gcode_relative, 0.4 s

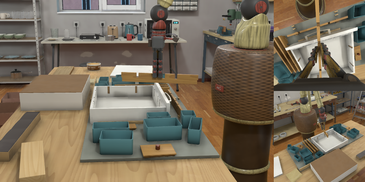R 469 -125 187, 0 -1 -100, 54 84 -1, 9. Base. Camera 1141 1201 509, -38 -89 -27, -92 39 0

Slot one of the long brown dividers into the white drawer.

G91 G1 X19.2 Y-7.4 Z-4.5 A0.0 B0.1 C-16.9 S0.0
